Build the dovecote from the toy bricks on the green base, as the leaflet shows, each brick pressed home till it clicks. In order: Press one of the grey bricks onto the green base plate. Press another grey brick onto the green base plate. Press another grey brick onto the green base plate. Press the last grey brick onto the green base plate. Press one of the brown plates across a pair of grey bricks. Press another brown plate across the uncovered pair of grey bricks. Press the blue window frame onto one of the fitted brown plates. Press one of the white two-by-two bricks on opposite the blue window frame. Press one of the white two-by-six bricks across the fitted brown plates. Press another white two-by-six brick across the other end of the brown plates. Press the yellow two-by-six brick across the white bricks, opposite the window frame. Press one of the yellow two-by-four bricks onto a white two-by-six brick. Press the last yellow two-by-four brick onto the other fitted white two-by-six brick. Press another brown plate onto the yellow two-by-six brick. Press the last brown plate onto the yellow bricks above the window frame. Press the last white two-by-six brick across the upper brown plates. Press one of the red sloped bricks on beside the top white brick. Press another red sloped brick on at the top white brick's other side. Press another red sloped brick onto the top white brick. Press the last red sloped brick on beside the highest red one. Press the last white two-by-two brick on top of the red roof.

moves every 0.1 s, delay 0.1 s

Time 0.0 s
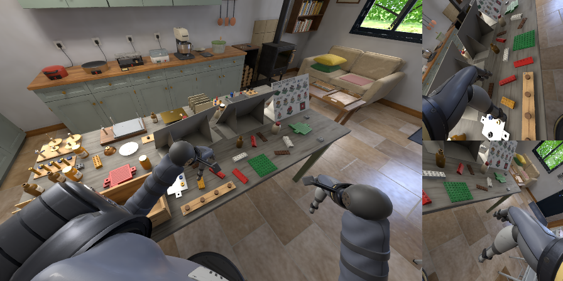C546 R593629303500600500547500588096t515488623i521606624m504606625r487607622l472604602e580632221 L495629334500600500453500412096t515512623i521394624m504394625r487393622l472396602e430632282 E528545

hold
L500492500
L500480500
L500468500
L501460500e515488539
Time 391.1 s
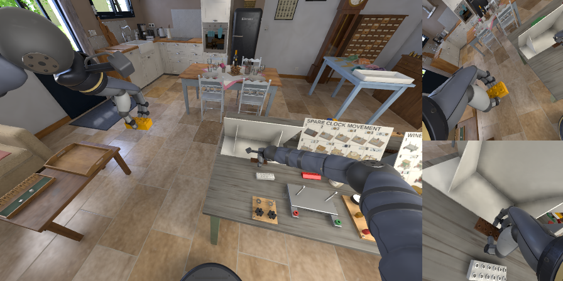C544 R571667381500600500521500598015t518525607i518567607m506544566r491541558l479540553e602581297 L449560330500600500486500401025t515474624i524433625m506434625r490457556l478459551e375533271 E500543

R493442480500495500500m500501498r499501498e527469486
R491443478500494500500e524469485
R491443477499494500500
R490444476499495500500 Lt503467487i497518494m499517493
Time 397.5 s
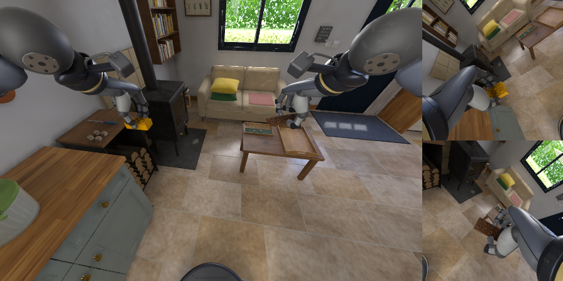C544 R552560330500600499486501599016t518525607i518567608m506545563r490542556l478541551e626534271 L449560330500600500486500401025t514474624i525434625m506433626r490457556l478459551e375533270 E500543

hold
hold
hold
hold
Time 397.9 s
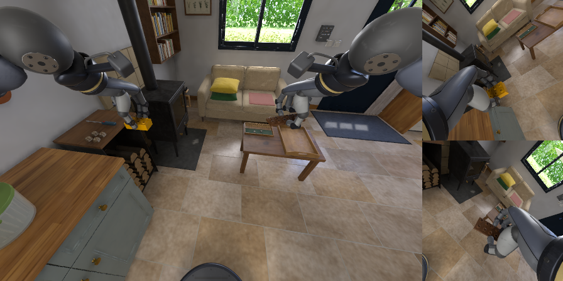C543 R552559330500600500486500599016t518525607i518567608m506545563r490542556l478541551e626535275 L449559331500600501486501401025t514474624i525434625m506433626r490457556l478459551e375534274 E500543

hold
hold
hold
hold
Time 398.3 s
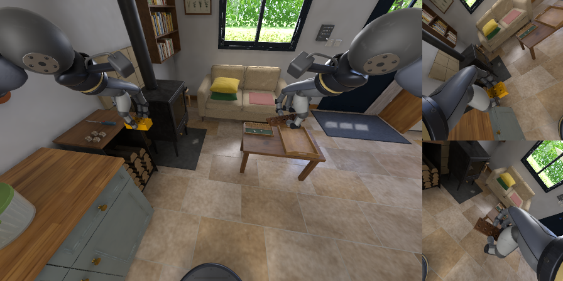C544 R552560330500600499486501599016t518525607i518567608m506545563r490542556l478541551e626534272 L449560330500600500486500401025t514474624i525434625m506433626r490457556l478459551e375533270 E500543

hold
B501500499
B503500496
B508500490
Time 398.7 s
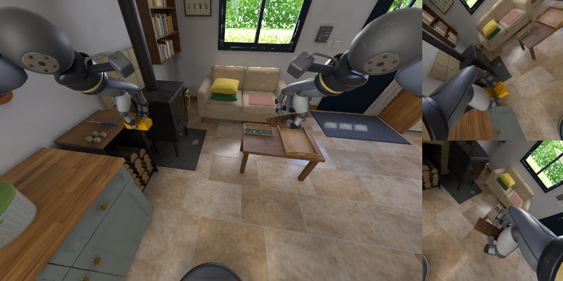C543 R552560330500600500486500599016t518525607i518567608m506545563r490542556l478541551e626535273 L449560330500600501486501401025t514474624i525434625m506433626r490457556l478459551e375534272 E500543

B513500483
B518500477
B522499471
L501501502 B527499465
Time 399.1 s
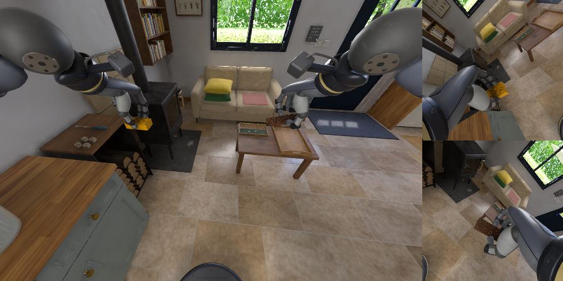C543 R552560330500600500486500599016t518525607i518567608m506545563r490542556l478541551e625535273 L449559330500600501486501401025t514474624i525434625m506433626r490457556l478459551e375534270 E500543

R502501501 B532499460
B536499455
L501500502 B540498449
L502500501 B544498443
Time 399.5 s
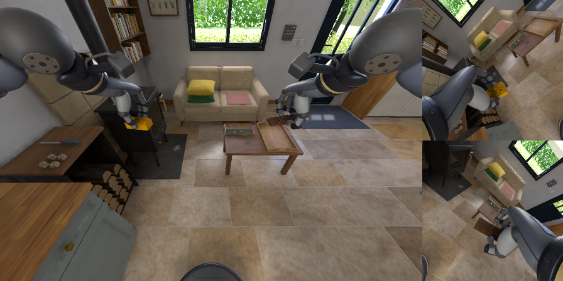C544 R552560330500600500486500599016t518525607i518567608m506545563r490542556l478541551e626535273 L449560331500600500486501401025t514474624i525434625m506433626r490457556l478459551e376534272 E500543

B548497439
Rt501509496i501490497m500500499r500501500l500501499 L502500501 B551497435
B554497432
Lt506467487 B557496428
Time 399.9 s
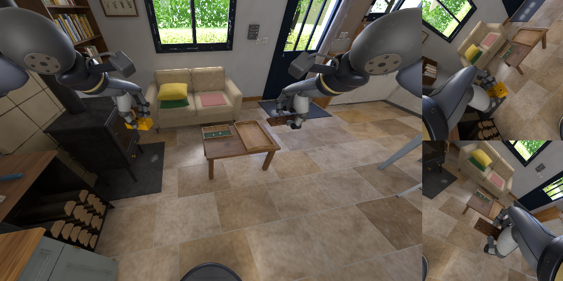C544 R552560330500600500486501599016t518525607i518567608m506545563r490542556l478542551e626535273 L449560331500600500486500401025t514474624i525434625m506433626r490457556l478459551e376533272 E500543

B560496423
B562495422
B564495420
Lt503467487i497518493 B566495418
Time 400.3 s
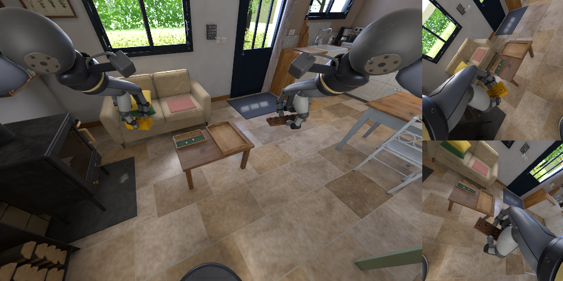C544 R552560330500600499486501599016t518525607i518567609m506545562r490543556l478542551e627535273 L449560331500600500486500401025t516474624i525433625m506434625r490457556l478459551e376533272 E500543

R502500500 B567495417
B567494415
B567494414
B568494415
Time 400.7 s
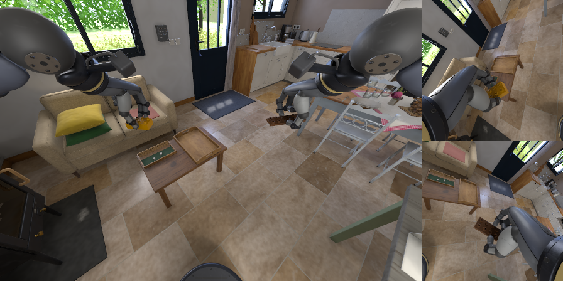C544 R552560330500600499486501599016t518525607i518567609m506545562r490543556l478542551e625535273 L449560330500600500486500401025t515474624i524433625m506434625r490457556l478459551e375533264 E500543

B568494416
B567494416
B566494418
B564495420
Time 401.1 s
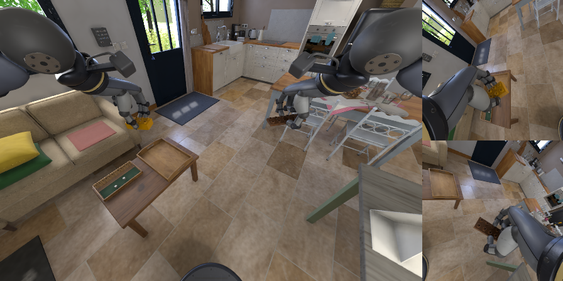C544 R552560330500600499486501599016t518525607i518567609m506545562r490543556l478542551e627535272 L449560330500600500486500401025t515474624i524433625m506434625r490457556l478459551e376533272 E500543

Rt499509496i501490495 B563495423
B561495424
B558495426
B555495430
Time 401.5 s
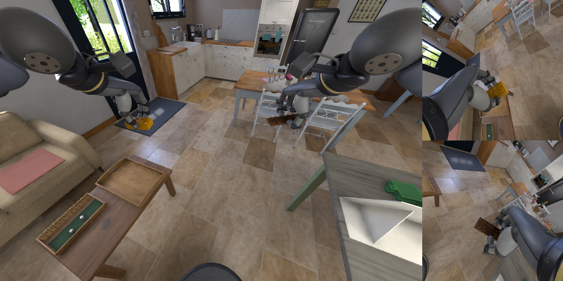C544 R552560330500600499486501599016t518525607i517567608m506545562r490543556l478542551e626535272 L449560330500600500486500401025t515474624i524433625m506434625r490457556l478459551e376533271 E500543

B553496435
B549496441
B545497445
B542497450
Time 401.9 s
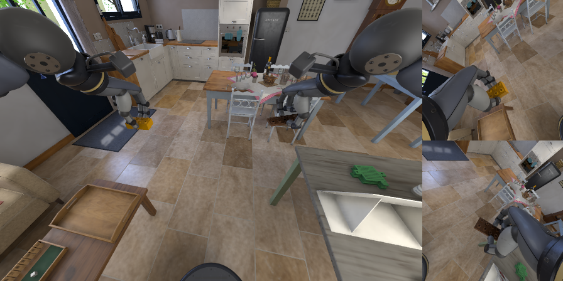C544 R552560330500600499486501599016t518525607i517567608m506545562r490543556l478542551e626535272 L449560330500600500486500401025t515474624i524433625m506434625r490457556l478459551e376533271 E500543

B538498455
B534498461
B529498467
R499499498 L499499498 B525499473
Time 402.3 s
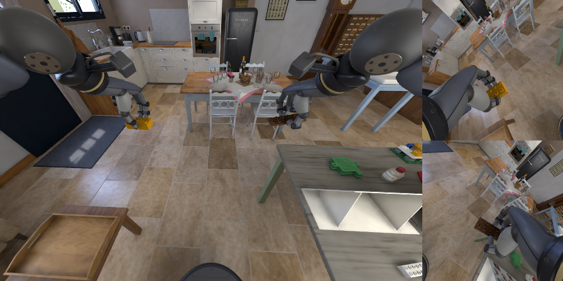C544 R552560330500600499486501599016t518525607i517567608m506545562r490543556l478542551e625535272 L449560330500600500486500401025t515474624i524433625m506434625r490457556l478459551e375533268 E500543

R499499498 B520499480
B515499485
R498499499 Lt502467487i497518494m500517493 B510499489
L499499497 B505499494
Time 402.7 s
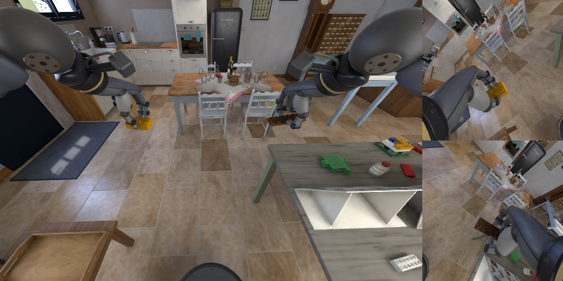C544 R552560330500600499486501599016t518525607i517567608m506545562r490543556l478542551e626535272 L449560330500600500486500401025t515474624i524433625m506434625r490457556l478459551e375533271 E500543

B502499497
B504499498
B510499498
B516499500
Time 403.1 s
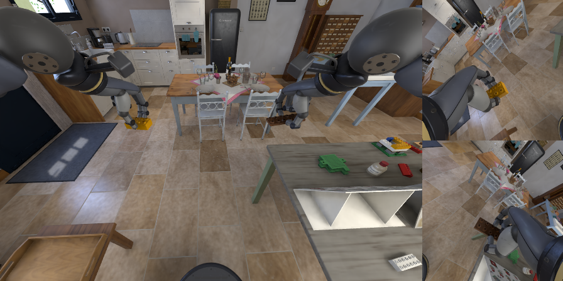C543 R552560330500600500486500599016t518525607i517567608m506545562r490543556l478542551e626535274 L449559330500600501486501401025t514474624i523433625m507434626r490457556l478459551e375534272 E500543

L501502505 B521499503
B526500506
B532500508
B537500509
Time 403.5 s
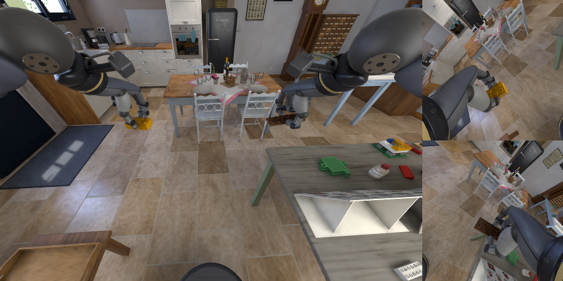C544 R552560330500600500486500599016t518525607i517567608m506545562r490543556l478542551e626535271 L449560330500600500486500401025t514474624i523433625m507434626r490457556l478459551e375534270 E500543

B541500509
B546501510
B550501510
Rt499508497i502489495 B554501508
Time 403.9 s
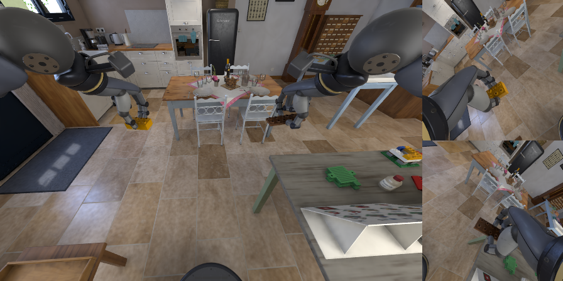C543 R552560330500600500486500599016t518525607i517567608m506545562r490543556l478542551e626535273 L449560330500600501486501401025t514474624i523433625m507434626r490457556l478459551e375534272 E500543

B558502506
B562502506
B564502504
B567502502
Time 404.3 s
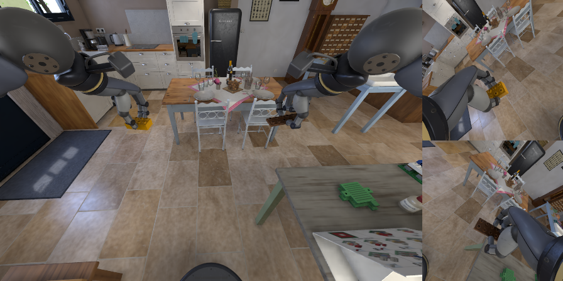C543 R552560330500600500486500599016t517525607i517567608m506545562r490543556l478542551e626535270 L449560330500600501486501401025t514474624i523433625m507434626r490457556l478459551e375534269 E500543

B570502501
B572502499
B573501498
B574501498
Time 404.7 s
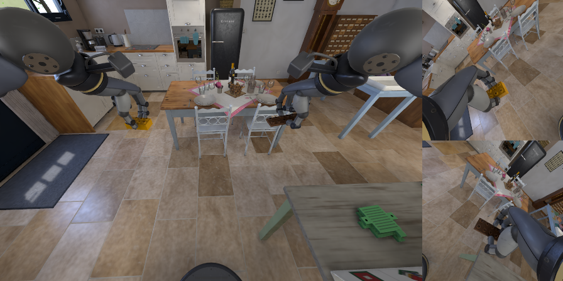C544 R552560330500600499486501599016t517525607i517567608m506545562r490543556l478542551e626535273 L449560330500600500486500401025t514474624i523433625m507434626r490457556l478459551e375534272 E500543

B575501498
B576501498
B576501498
B575501498
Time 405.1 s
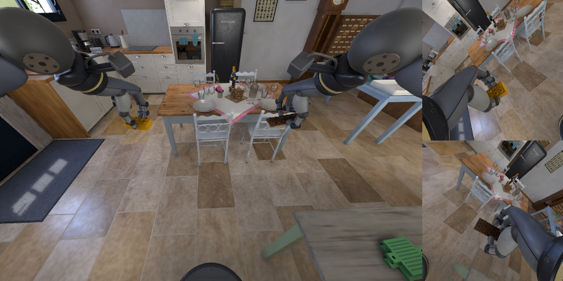C544 R552560330500600499486501599016t517525607i517567608m506545562r490543556l478542551e626535273 L449560330500600500486500401025t514474624i523433625m507434626r490457556l478459551e375534272 E500543

B574501498
Lt504467487i498517494m499518492 B573500498
B572500498
B570500499
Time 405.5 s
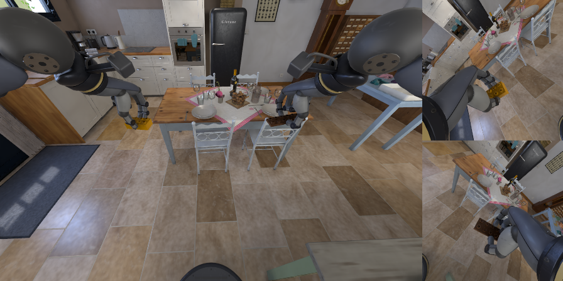C544 R552560330500600499486501599016t517525607i517567608m506545562r490543556l478542551e626535273 L449560330500600500486500401025t514474624i523433625m507434625r490457556l478459551e375534272 E500543

B567500500
B564500500
B561500500
B558500500
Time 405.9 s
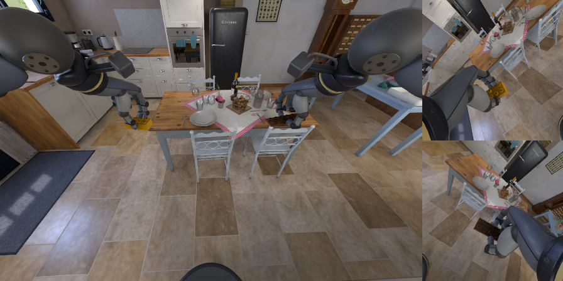C544 R552560330500600499486501599016t517525607i517567608m506545562r490543556l478542551e626534272 L449560330500600500486500401025t514474624i523433625m507434625r490457556l478459551e375533271 E500543

B555500500
B551500500
B546500500
B541500500
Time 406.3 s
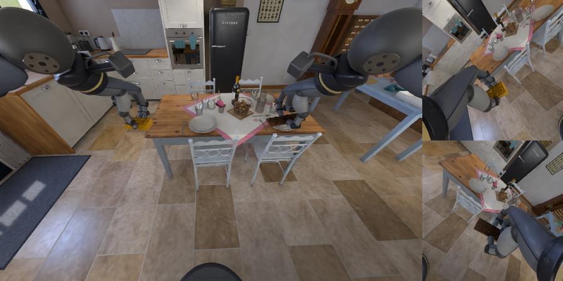C544 R552560330500600499486501599016t517525607i517567608m506545562r490543556l478542551e626534270 L449560330500600500486500401025t514474624i523433625m507434625r490457556l478459551e375533269 E500543

B536500500
B532500500
B527500500
B522500500
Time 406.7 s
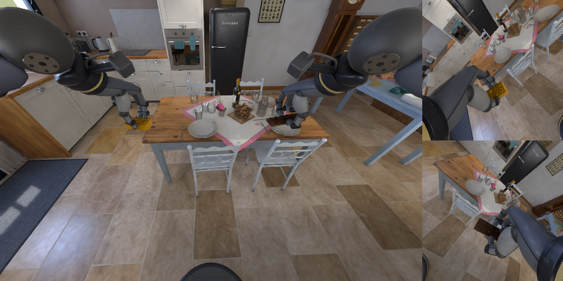C544 R552560330500600499486501599016t517525607i517567608m506545562r490543556l478542551e626534273 L449560330500600500486500401025t514474624i523433625m507434625r490457556l478459551e375534271 E500543

B516500500
B510500500
B505500501
B503500499
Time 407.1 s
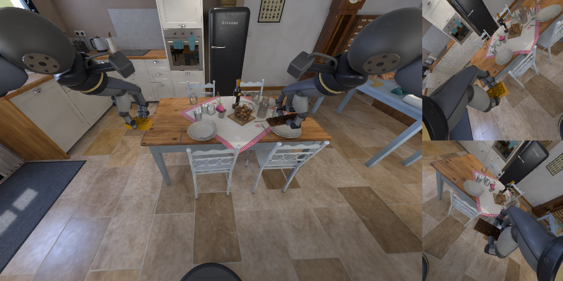C544 R552560330500600499486501599016t517525607i517567608m506545562r490543556l478542551e626534272 L449560330500600500486500401025t514474624i523433625m507434625r490457556l478459551e375534271 E500543

B506500494
B512500486
B519500478
R502502504 Lt505467488m498518492 B526500470
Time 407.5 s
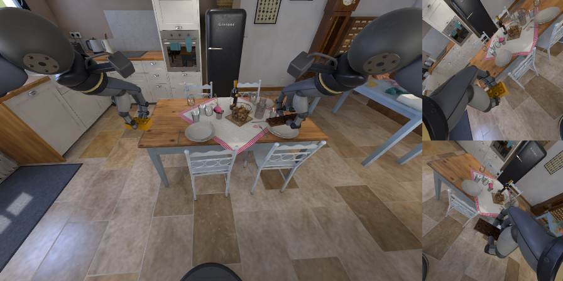C543 R552560330500600500486500599016t517525607i517567608m506545562r490543556l478542551e626535274 L449559331500600501486501401025t514474624i523433625m507434625r490457556l478459551e376534273 E500543

B532499462
L502500502 B537499454
B541498449
B546498444
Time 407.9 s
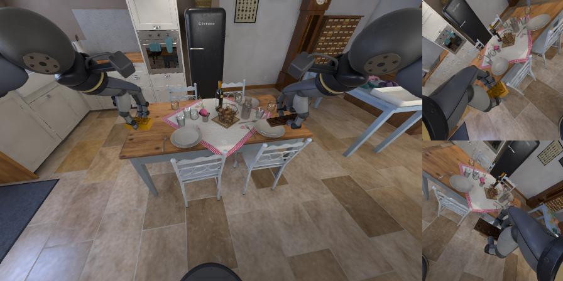C543 R552560330500600500486500599016t517525607i517567608m506545562r490543556l478542551e626535273 L449560330500600500486501401025t516474624i523433625m505435625r490457556l478459551e376533272 E500543

Lt503466487i499517495m500516493 B552497439
L501501502 B556497434
R502501502 B560496429
B563496425
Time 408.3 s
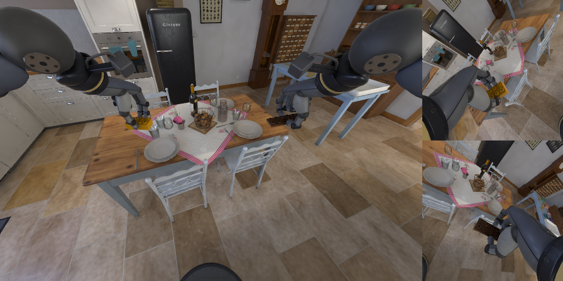C544 R552560330500600500486501599016t517525607i517567608m506545562r490543556l478542551e627535273 L449560331500600500486500401025t515475624i524434625m505434625r490457556l478459551e376533272 E500543

B566495422
B569495419
L502499500 B571494418
B572494416
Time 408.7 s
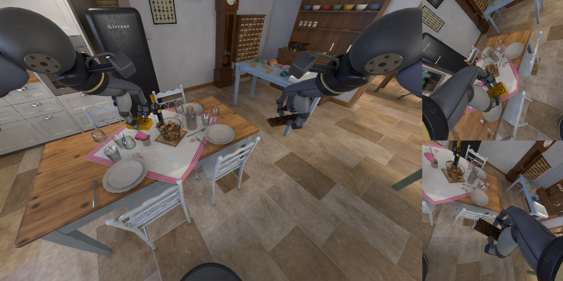C544 R552560330500600500486500599016t517525607i517567608m506545562r490543556l478542551e627535273 L449560331500600500486500401025t515475624i524434625m505434625r490457556l478459551e376533272 E500543

L502500501 B573494416
B574494416
B573494416
B572494416
